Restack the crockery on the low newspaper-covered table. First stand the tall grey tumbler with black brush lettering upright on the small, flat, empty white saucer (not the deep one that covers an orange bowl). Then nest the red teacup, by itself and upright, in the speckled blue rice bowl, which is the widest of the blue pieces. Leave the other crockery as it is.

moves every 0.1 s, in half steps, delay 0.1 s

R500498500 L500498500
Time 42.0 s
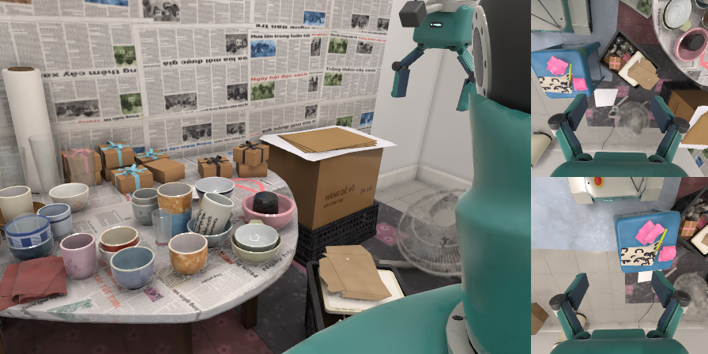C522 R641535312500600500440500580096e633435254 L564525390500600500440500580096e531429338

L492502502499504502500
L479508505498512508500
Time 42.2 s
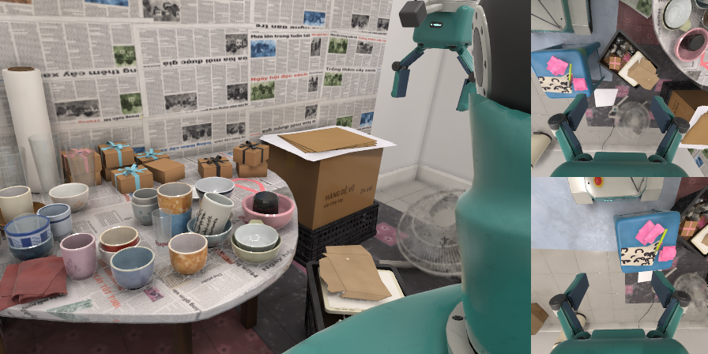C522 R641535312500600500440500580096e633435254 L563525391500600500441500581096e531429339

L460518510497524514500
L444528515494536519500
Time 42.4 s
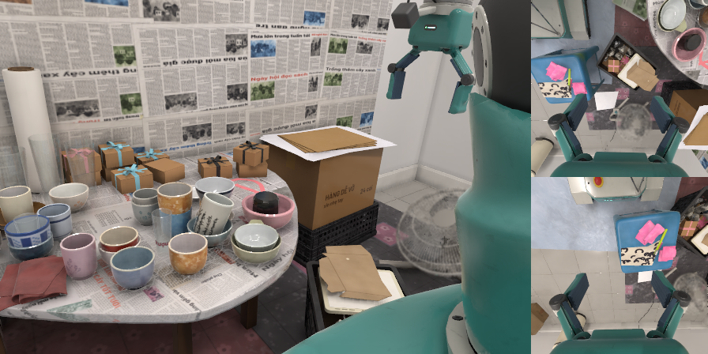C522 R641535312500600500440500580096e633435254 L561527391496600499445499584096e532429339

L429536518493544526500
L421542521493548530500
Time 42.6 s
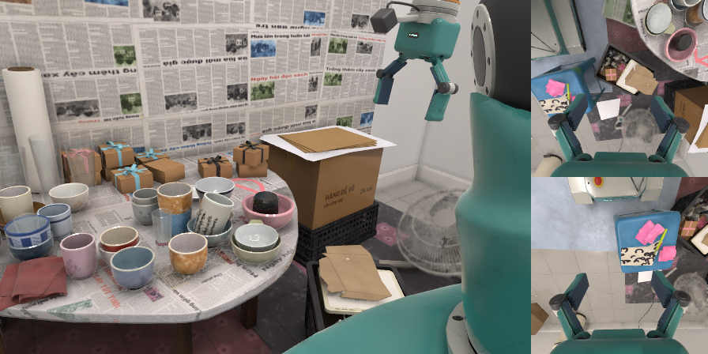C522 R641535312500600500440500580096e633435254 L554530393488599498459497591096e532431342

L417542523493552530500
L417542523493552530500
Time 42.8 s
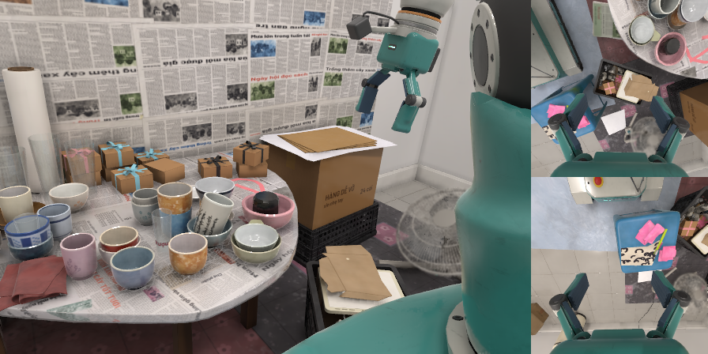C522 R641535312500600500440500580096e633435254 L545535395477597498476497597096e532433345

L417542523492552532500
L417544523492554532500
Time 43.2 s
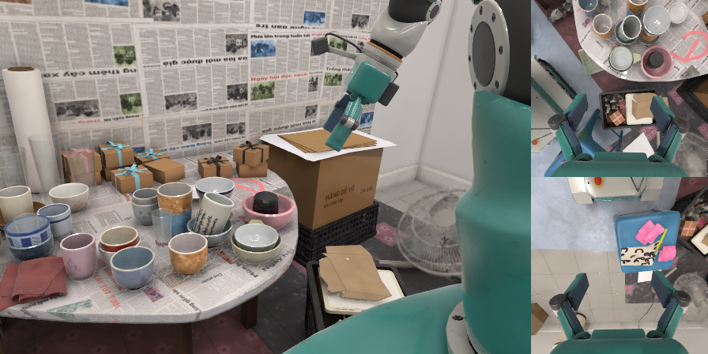C522 R641535312500600500440500580096e633435254 L527545400456590505516503599096e532439352

L419542524493552530500
L419542524493554530500
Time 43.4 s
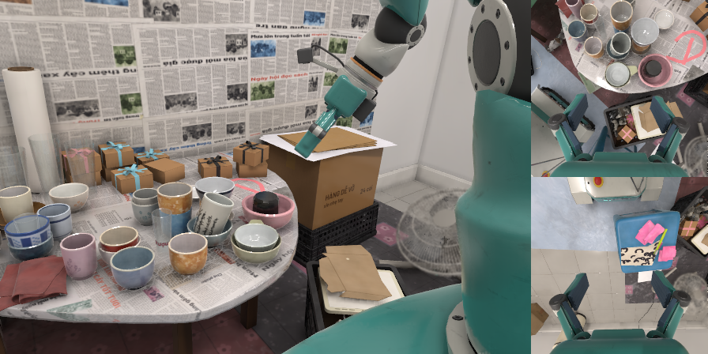C522 R641535312500600500440500580096e633435254 L518550403448585511534508594096e531443355

L419542524494554531500
L419542524494554531500
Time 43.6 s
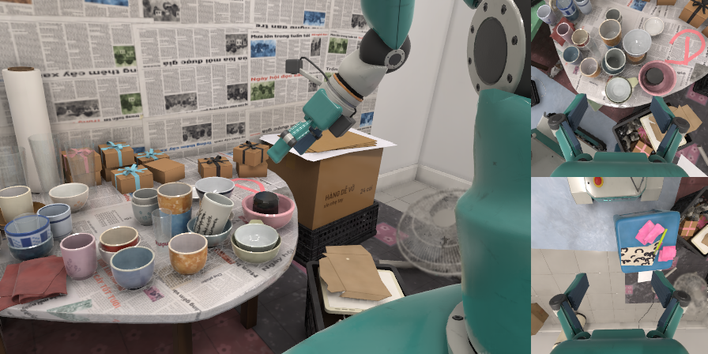C522 R641535312500600500440500580096e633435254 L509554406442579520550516585096e529447358

L426540523494550528500
L434534521493544526500
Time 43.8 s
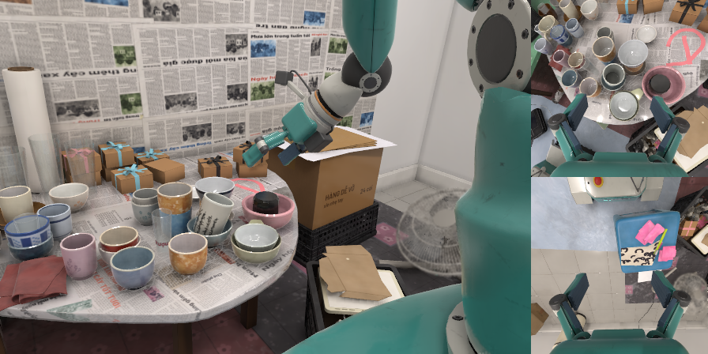C522 R641535312500600500440500580096e633435254 L501559408438573529564525573096e526451361

L448526517496534520500
L464518512497524514500
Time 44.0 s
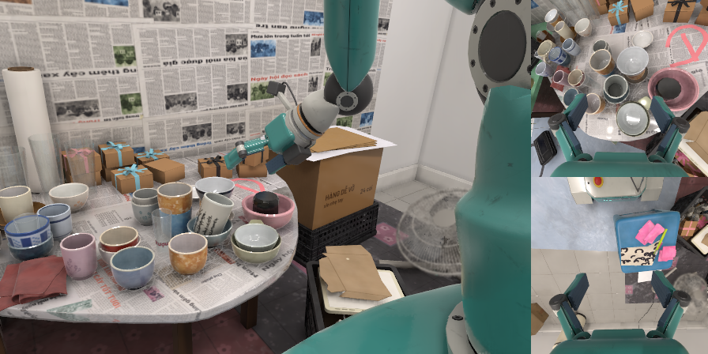C522 R641535312500600500440500580096e633435254 L494563411437568537571533562096e522455363

L481508506498514508500
L493500501501506503500
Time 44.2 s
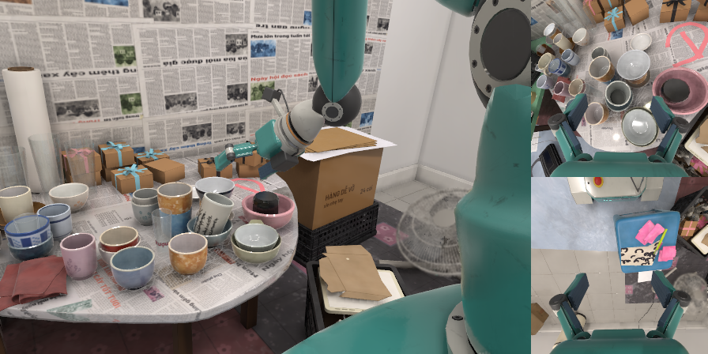C522 R641535312500600500440500580096e633435254 L491565412437566541574537556096e520458364

L498498499
hold
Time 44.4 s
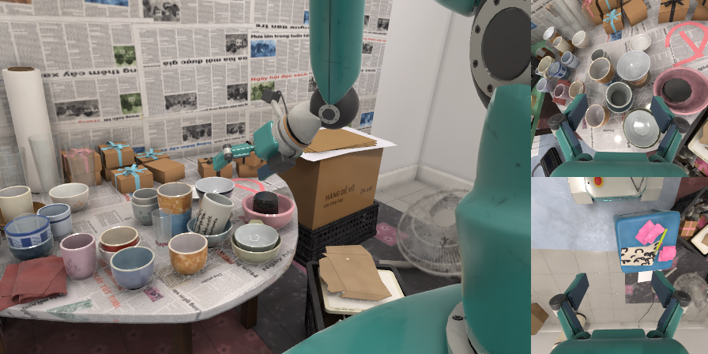C522 R641535312500600500440500580096e633435254 L490565412437565542575537555096e519459364

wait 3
L500496500
hold
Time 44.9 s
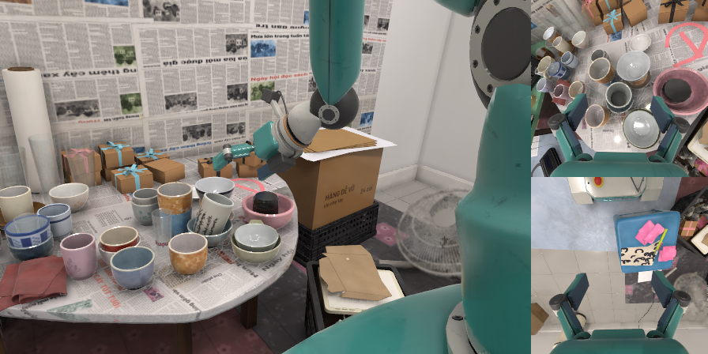C522 R641535312500600500440500580096e633435254 L490565412437565542575537555096e519459364

hold
L498500499500500500484
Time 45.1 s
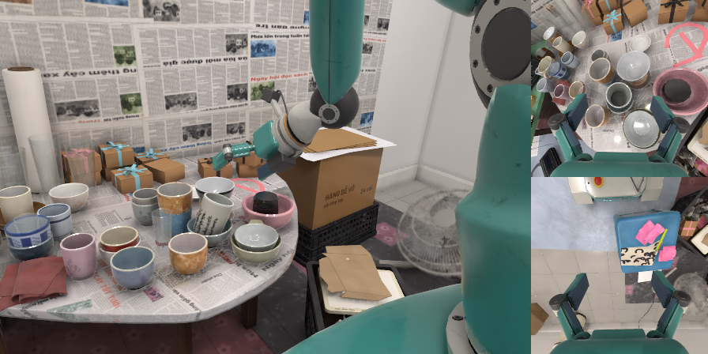C522 R641535312500600500440500580096e633435254 L490565412437565542575537555096e519459364

L488514500502500501500
L477532504504500500500
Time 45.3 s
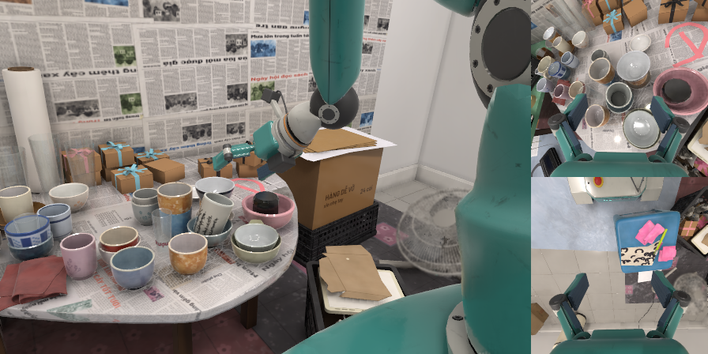C522 R641535312500600500440500580096e633435254 L490565412437565542575537555094e519459364

L469548506506502501500
L466556504508504502500
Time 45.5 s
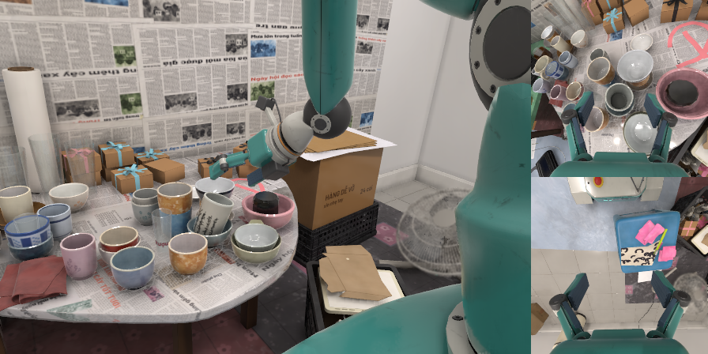C522 R641535312500600500440500580096e633435254 L487570412437564543575536556080e518462366

L471552503
L479540500
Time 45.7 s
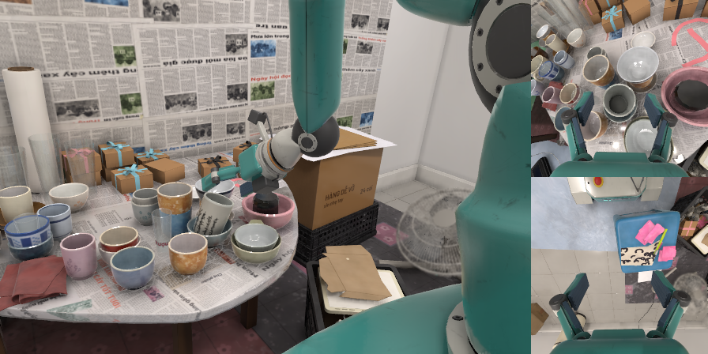C522 R641535312500600500440500580096e633435254 L484576413437563546575535556080e515468368

L485528499
L488522500
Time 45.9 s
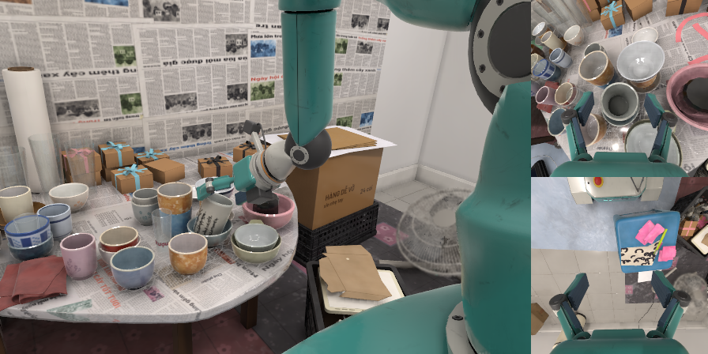C522 R641535312500600500440500580096e633435254 L482580413437562546575535556080e513473369

L494512499
hold
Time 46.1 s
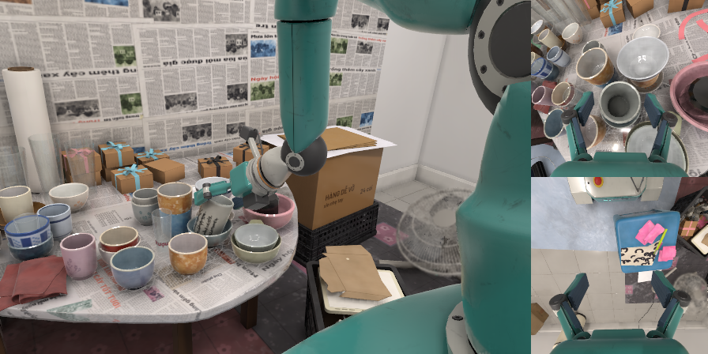C522 R641535312500600500440500580096e633435254 L481583413437562546575535556080e513476370

hold
hold
L500498500500500500471
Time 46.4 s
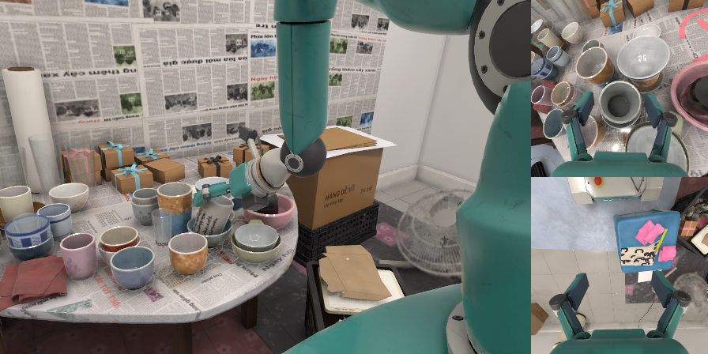C522 R641535312500600500440500580096e633435254 L481583413437562546575535556080e512476370

hold
hold
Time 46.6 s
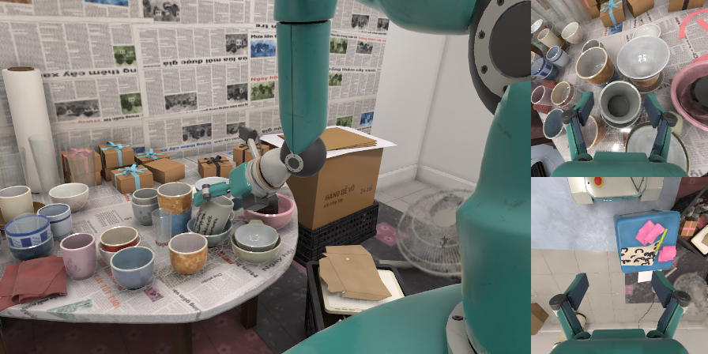C522 R641535312500600500440500580096e633435254 L481583413437562546575535556080e512476370

hold
hold
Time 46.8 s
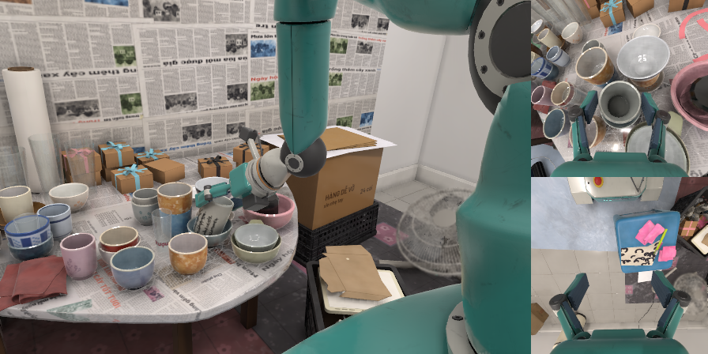C522 R641535312500600500440500580096e633435254 L481583413437562546575535556063e512476370

hold
hold
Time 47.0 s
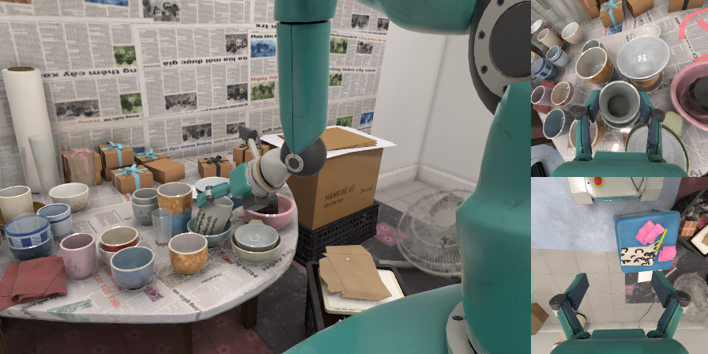C522 R641535312500600500440500580096e633435254 L481583413437562546575535556060e512476370

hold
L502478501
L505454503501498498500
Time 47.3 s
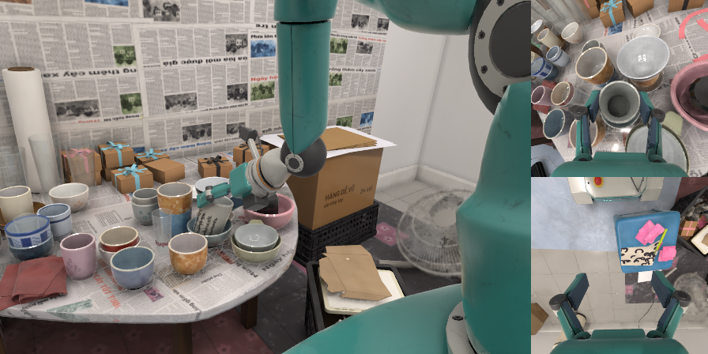C522 R641535312500600500440500580096e633435254 L481583413437562546575535556060e512476370

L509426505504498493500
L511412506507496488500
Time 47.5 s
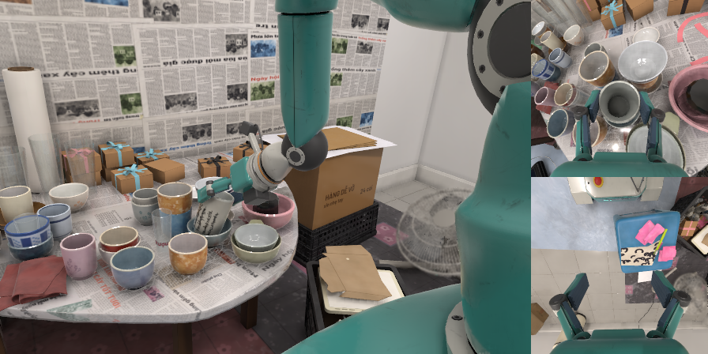C522 R641535312500600500440500580096e633435254 L481578413437563546575534556060e513472369

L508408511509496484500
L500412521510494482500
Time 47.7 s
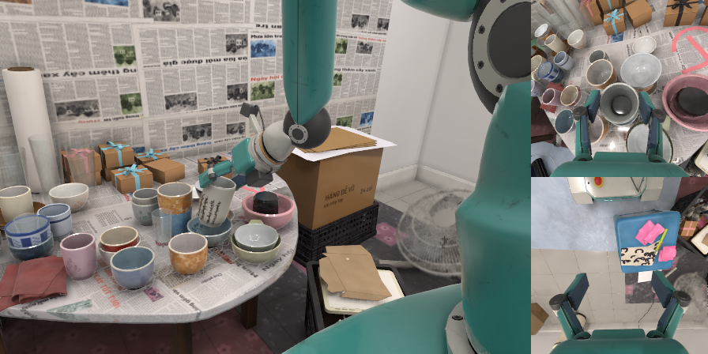C522 R641535312500600500440500580096e633435254 L482569414439564547576530558062e513463365

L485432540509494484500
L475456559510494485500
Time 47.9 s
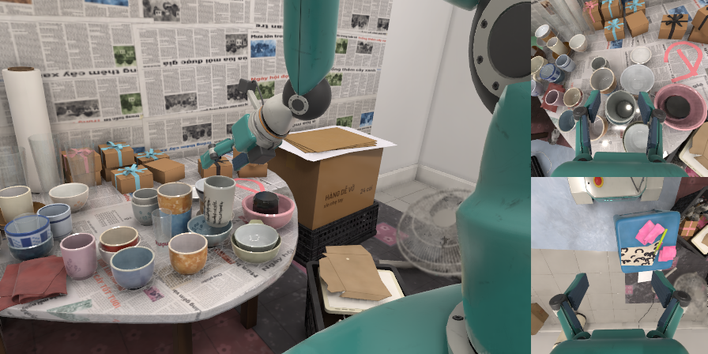C522 R641535312500600500440500580096e633435254 L482558417443567548576521561061e513453359

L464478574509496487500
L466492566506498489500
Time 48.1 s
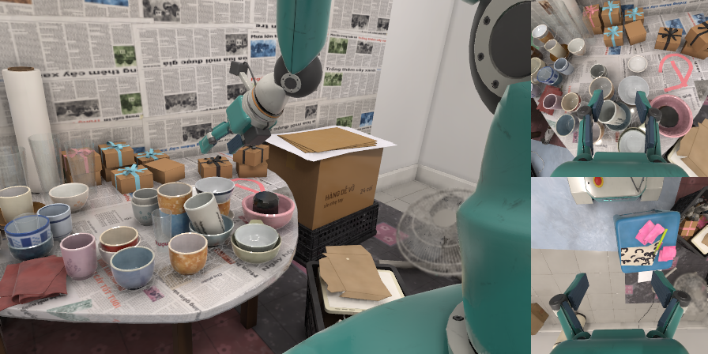C522 R641535312500600500440500580096e633435254 L479555424446568549576515563051e512454359

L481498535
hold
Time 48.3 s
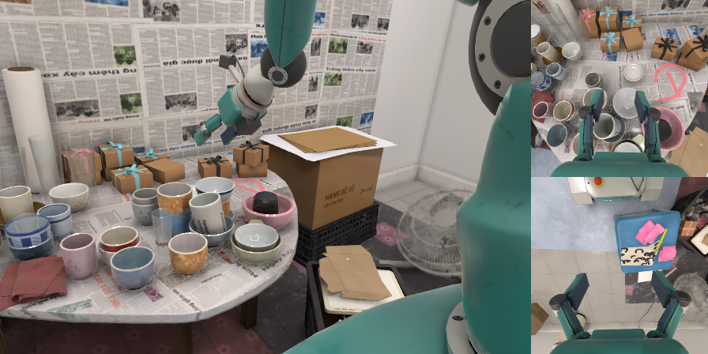C522 R641535312500600500440500580096e633435254 L476554429447569550576512564051e511455360

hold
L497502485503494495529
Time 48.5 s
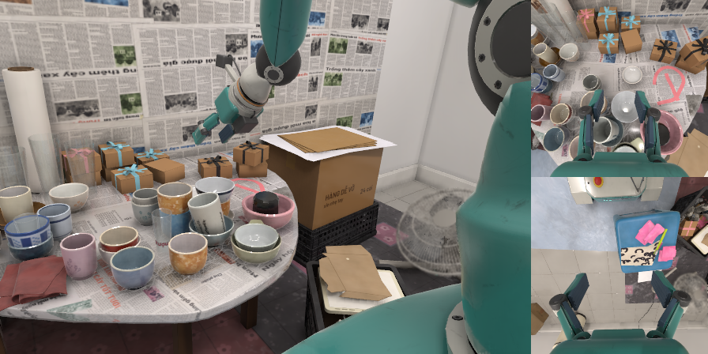C522 R641535312500600500440500580096e633435254 L476554431448569550576511564051e511455360

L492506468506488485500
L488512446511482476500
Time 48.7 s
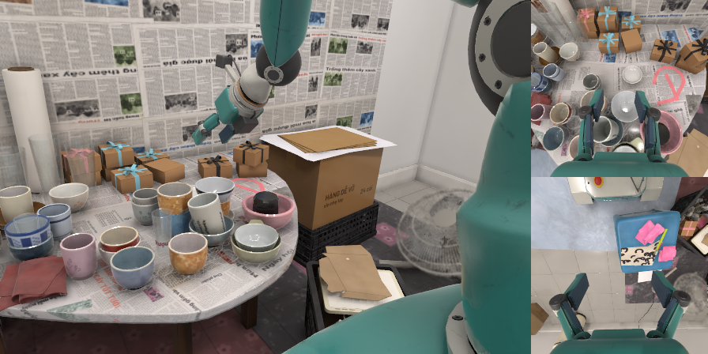C522 R641535312500600500440500580096e633435254 L475555430448569550575509565051e511455359

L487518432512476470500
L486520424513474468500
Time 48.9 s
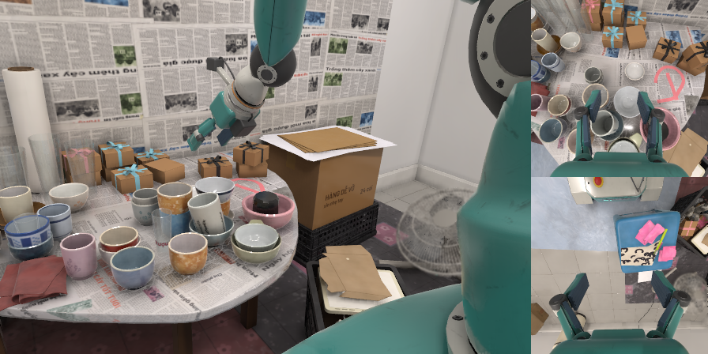C522 R641535312500600500440500580096e633435254 L474557422452573549570498572071e508452356

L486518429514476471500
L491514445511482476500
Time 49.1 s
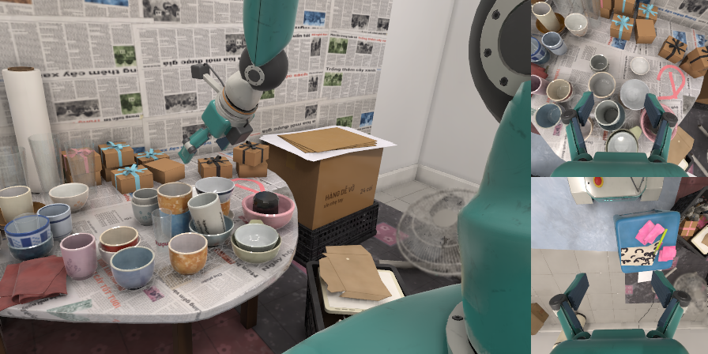C522 R641535312500600500440500580096e633435254 L473558416455575548564489576080e507451355

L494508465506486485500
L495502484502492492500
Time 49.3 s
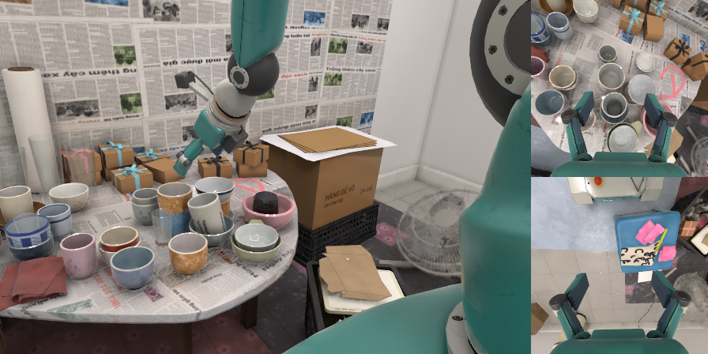C522 R641535312500600500440500580096e633435254 L472560409459577549556479580080e504450352

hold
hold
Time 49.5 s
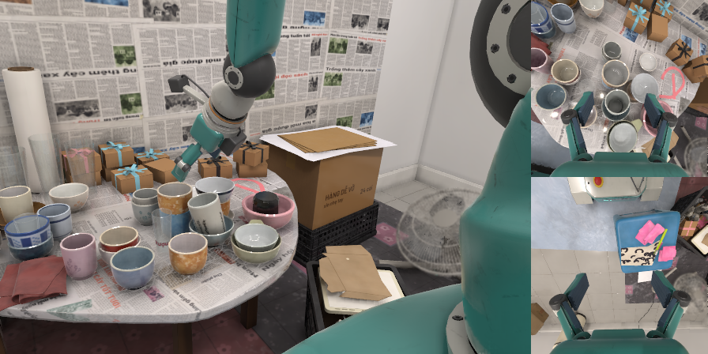C522 R641535312500600500440500580096e633435254 L471561408459578548554478581080e504449352

hold
L505518503500500504500
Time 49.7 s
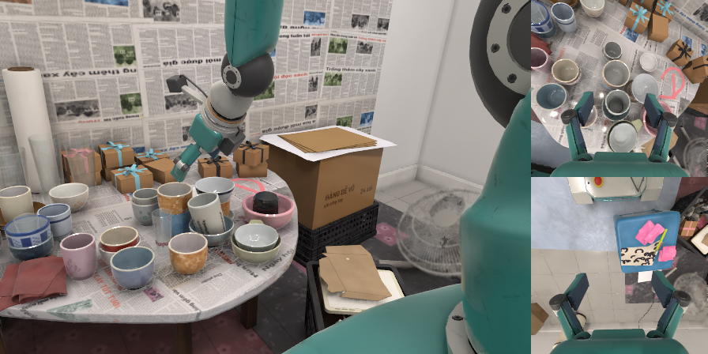C522 R641535312500600500440500580096e633435254 L471561408459578548553478582080e504449352

L508540507501500507500
L509558509500498509500
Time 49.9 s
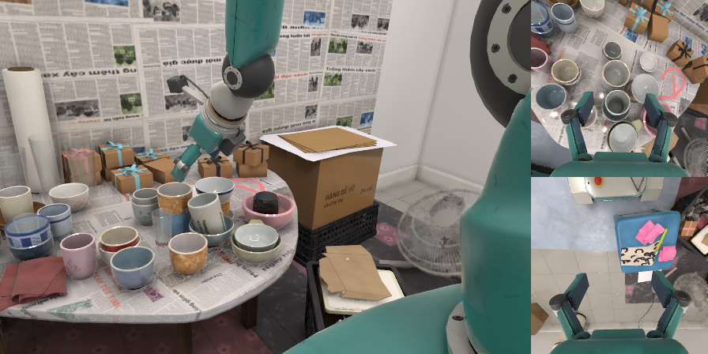C522 R641535312500600500440500580096e633435254 L472562408458577548554478582080e504451353

L509564509500498512500
L509560509
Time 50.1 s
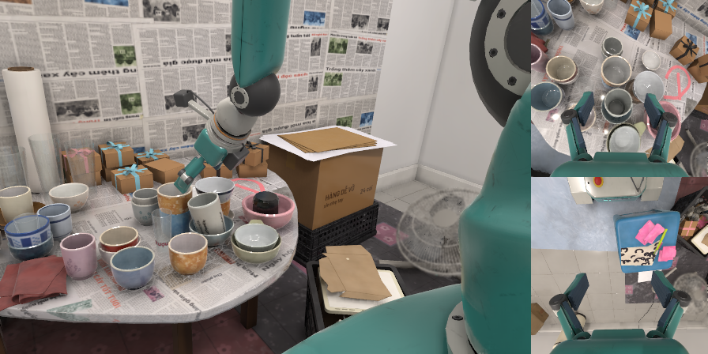C522 R641535312500600500440500580096e633435254 L472568409456576547554480582080e504456357

L505548507
L503532506
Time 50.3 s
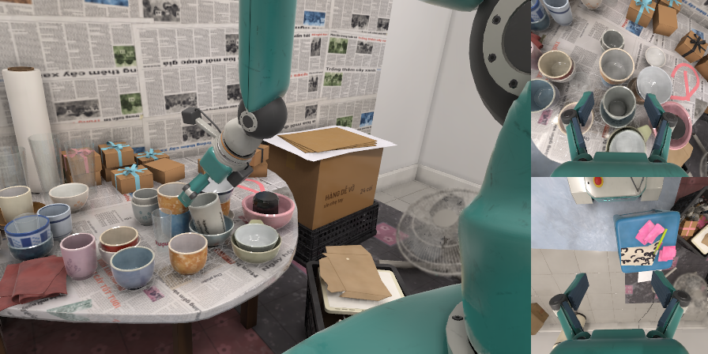C522 R641535312500600500440500580096e633435254 L473575410453574547554482582080e504463361

L502522505
L501512503
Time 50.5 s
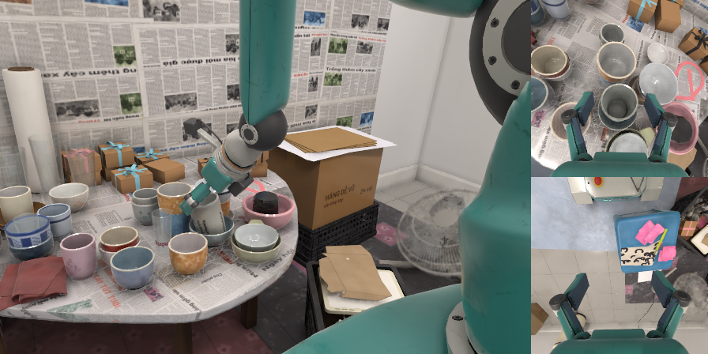C522 R641535312500600500440500580096e633435254 L474579411453574547554482582080e504467363

hold
hold
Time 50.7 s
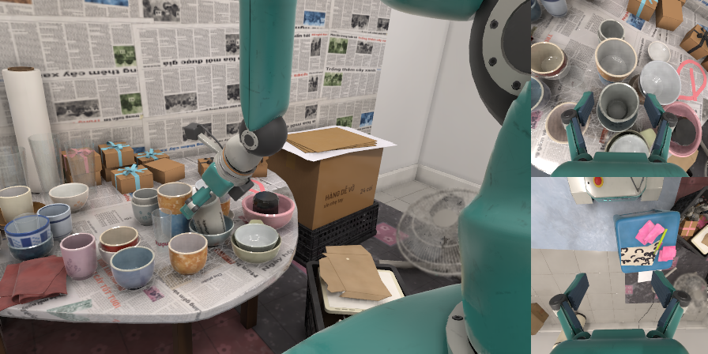C522 R641535312500600500440500580096e633435254 L474581411453574547554482582080e504469364

hold
L500498500500500500471
hold
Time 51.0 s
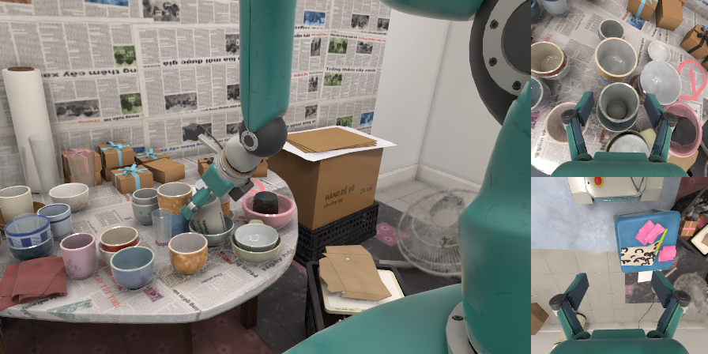C522 R641535312500600500440500580096e633435254 L474581411453574548554482582080e504469364

hold
hold
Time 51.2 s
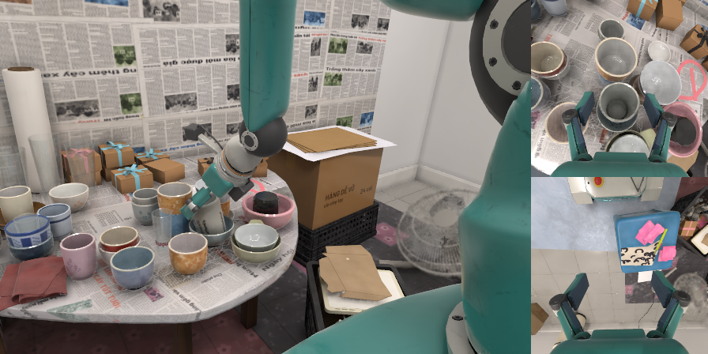C522 R641535312500600500440500580096e633435254 L474581411453574548554482582075e504469364

hold
hold
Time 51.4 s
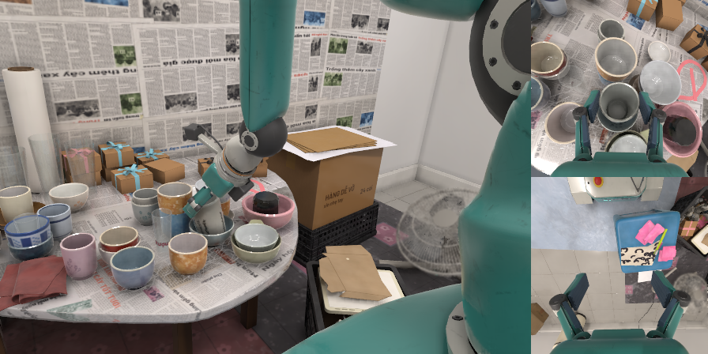C522 R641535312500600500440500580096e633435254 L474581411453574548554482582062e504469364

hold
hold
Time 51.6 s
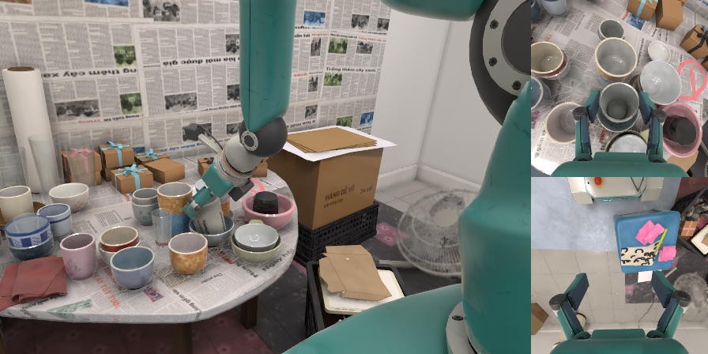C522 R641535312500600500440500580096e633435254 L474581411453574548554482582061e504469364

L496476498
L494450499499500502500
